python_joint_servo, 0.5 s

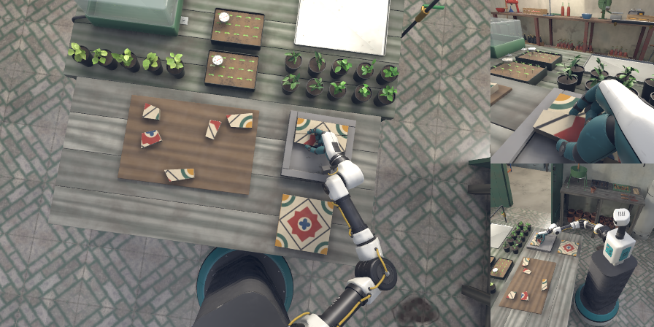R joints -1 69 87 72 -21 39, 531 -575 874, 51 38 -77, 79 -56 24, 24, tips 15 20 124, 15 72 126, 6 45 63, -10 43 56, -22 42 51. Torso joints 278. Base. Camera 461 -257 2042, 9 -5 -99, -48 -87 0
arm.servo_j([-0.019, 1.209, 1.511, 1.257, -0.363, 0.675])
arm.gripper.move(0.024)
arm.move_thumb(0.015, 0.020, 0.124)
arm.move_index(0.015, 0.072, 0.126)
arm.move_middle(0.006, 0.045, 0.063)
arm.move_ring(-0.010, 0.043, 0.056)
arm.move_little(-0.022, 0.042, 0.051)
torso.move(0.278)
base.move(0.000, 0.000, 0.000)

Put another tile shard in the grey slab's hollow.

arm.servo_j([-0.018, 1.210, 1.509, 1.268, -0.363, 0.668])
arm.gripper.move(0.033)
arm.move_thumb(0.015, 0.014, 0.124)
arm.move_index(0.015, 0.079, 0.126)
arm.move_middle(0.006, 0.045, 0.069)
arm.move_ring(-0.010, 0.041, 0.063)
arm.move_little(-0.021, 0.040, 0.057)
